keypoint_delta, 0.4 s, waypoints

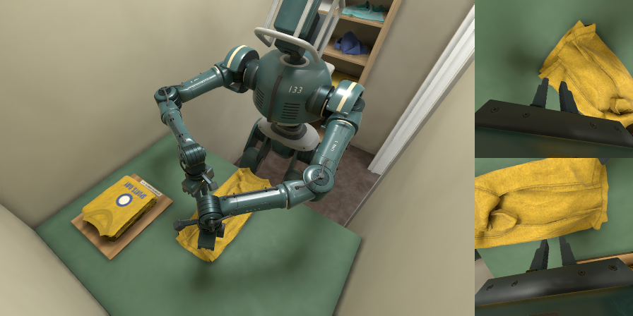R -105 748 500, 5 100 -5, -56 -1 -83, 22. L -67 762 338, -6 100 3, 10 -3 99, 22. Base. Camera 1633, 2 73 68, 100 -3 0

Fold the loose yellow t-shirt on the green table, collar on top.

R444521414495501502492500504 L500511497522501494484499507
